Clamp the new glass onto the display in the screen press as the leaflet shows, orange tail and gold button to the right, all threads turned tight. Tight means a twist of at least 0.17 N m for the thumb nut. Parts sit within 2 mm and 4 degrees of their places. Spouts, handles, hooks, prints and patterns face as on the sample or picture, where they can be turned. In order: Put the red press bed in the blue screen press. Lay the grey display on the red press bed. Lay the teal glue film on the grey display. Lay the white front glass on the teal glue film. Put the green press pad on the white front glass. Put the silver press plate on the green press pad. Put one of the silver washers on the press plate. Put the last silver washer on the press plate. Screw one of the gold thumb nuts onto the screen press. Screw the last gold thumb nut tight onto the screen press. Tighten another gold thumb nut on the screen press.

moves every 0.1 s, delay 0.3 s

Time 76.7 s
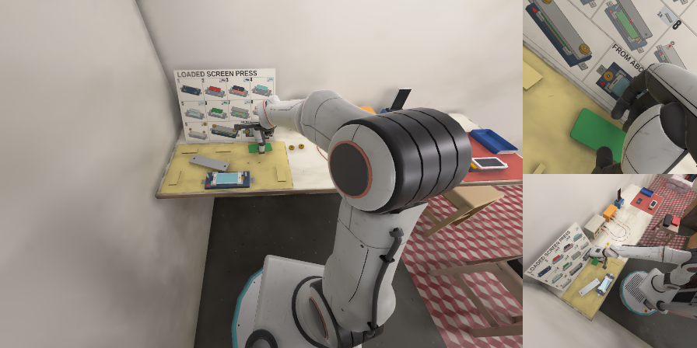C551 R492639404499600501484499599029t523531656i523602658m509562606r486557594l470556585e530533281

R500506498
R501505498
R501502498498500500500
R501499498496500499500
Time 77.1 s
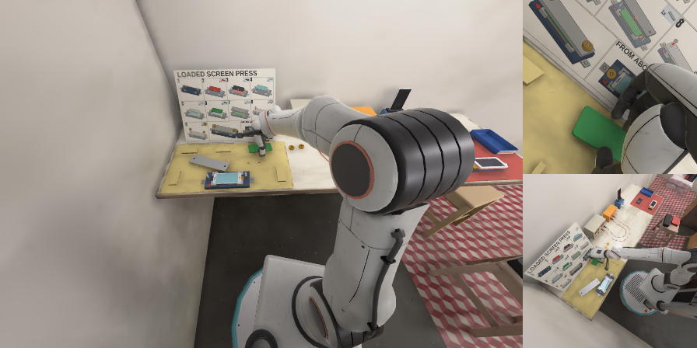C551 R492643405498600508482492598029t523531656i523602658m509562606r486557594l470556585e530533280

R501498498495500499500
R501499498495500499500
hold
R501499498498500500500
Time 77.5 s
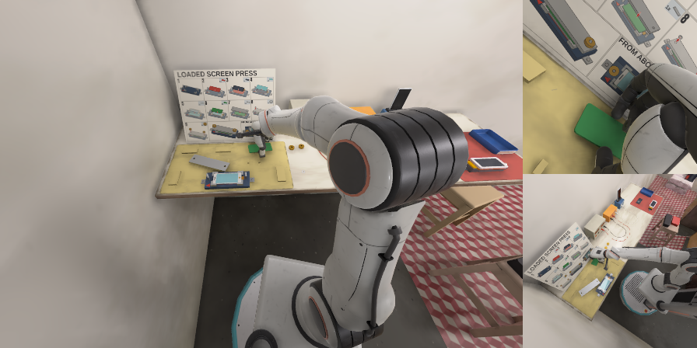C551 R493644404499600505482495598029t523531656i523602658m509562606r486557594l470556585e530534281

hold
hold
Rt500503499
Rt501505499
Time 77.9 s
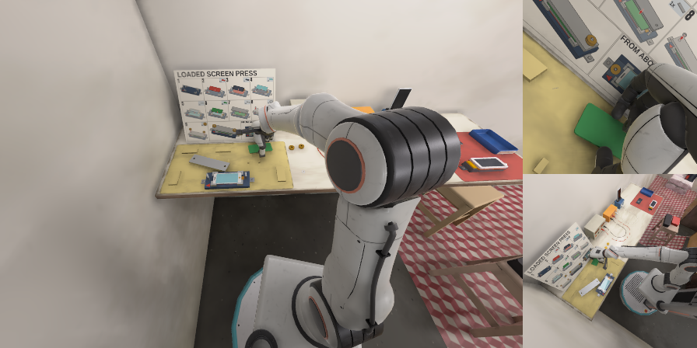C551 R493644403500600500482500598029t523531656i523602657m509562606r486557594l470556585e529534283

hold
hold
Rt499499500i500498499m500500499r500500499l500500499
Rt499501500i500494499m500500496r500500496l500500497
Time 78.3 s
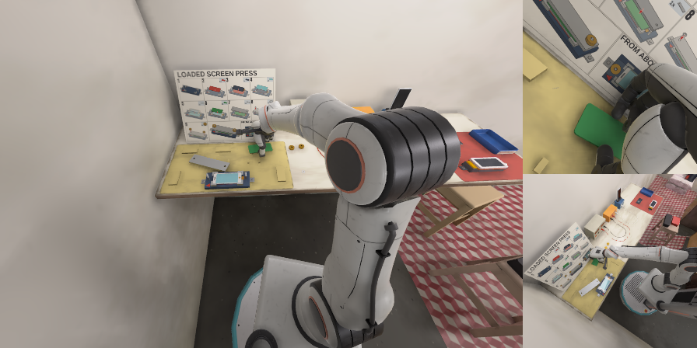C551 R493644403500600500482500598026t524534655i523602657m509562606r486557594l470556585e529534283

Rt500505499i501492498m500499495l501500496
Rm500500495r500500496l501501496
Rm500500495r500500496l501501496
R501500499t501508497i501493497m500500496r500500496
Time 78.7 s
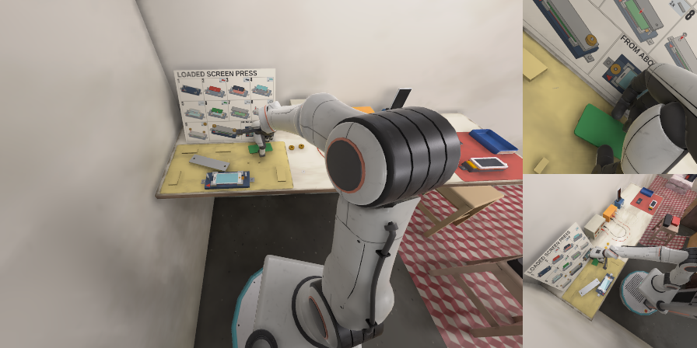C551 R493644403500600500482500598026t523534655i523601657m509562604r486557593l469556584e529534283

Rt501508497i501493498m500500496r500501496l501501497
Rm500500496r500501496l500501497
Rm500500496r500501496l500501497
Rt500503500m500500496r500501496l500501497
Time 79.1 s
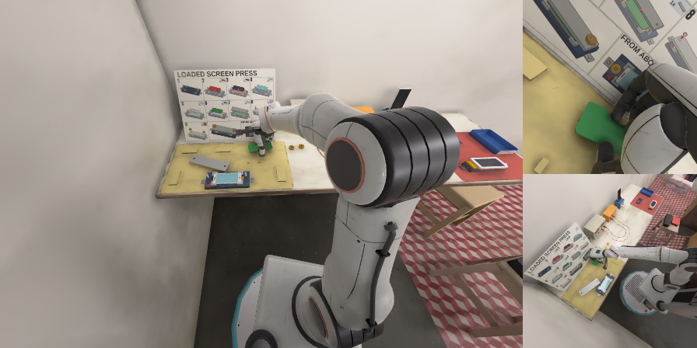C551 R493645403500600500482500598018t524538654i524595655m509562597r486557587l470557578e529534283

Rt500501500i500498500m500501496r499501496l500501497
R501498499t500500501i500499501r499502498
R501494499i500500501m500501501r499502500l500500501
R501488499m500500504r500500503l501499503
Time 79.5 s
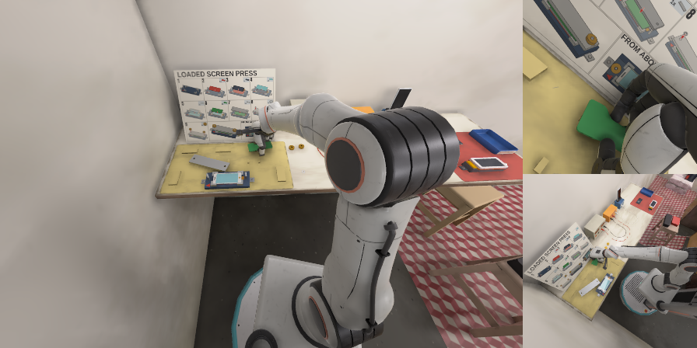C551 R493645403500600500482500598013t524542653i525592655m509562592r486558582l469558575e529534283

R500479498t500501500m500500506r500499505l501498504
R498470495499501500500i500499500m500499506r500499505l501498504
R492465485499502501500t500501499m500499505r500499504l501499504
R484465474498502501500t500501499m500499504r500499504l501499503
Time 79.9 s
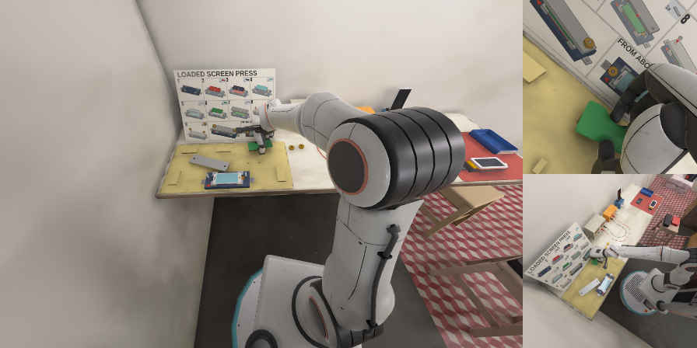C551 R493641403500600500482500598016t524540655i524594657m509563593r486559583l469558575e530534282

R478476464498503501500i500499499m500500503l501499503
R473489458498503501500m500500503r500500503
R471497454497502501500t500501500r500500502
R471499454497502502500l500500501
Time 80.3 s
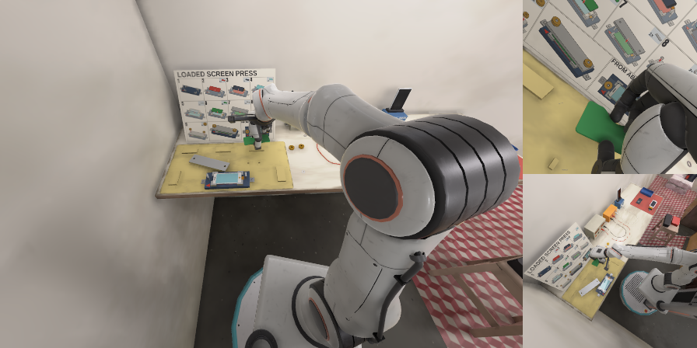C551 R487627396498600498485501599017t524539655i524594657m509561600r486558589l470556580e531531273

R472500454497502502500m500500501
R472501455497502501500r500500501
R472505457497503501500
R474511460497503502500l501500501
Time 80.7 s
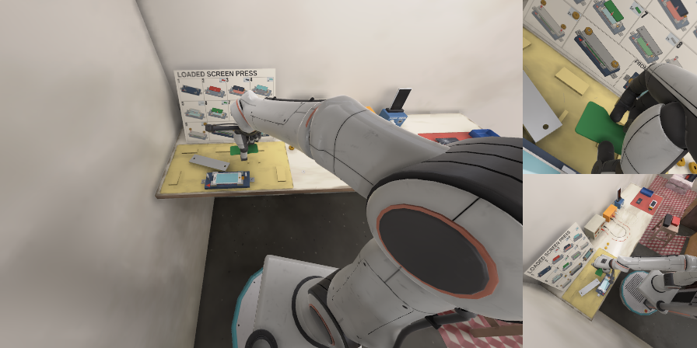C551 R475626376496600496489503599018t524539655i524595657m509561602r486558591l470556582e533528261

R482519470497501502500
R490524482497501501500m500500501
R496522492
R499515497499500501500
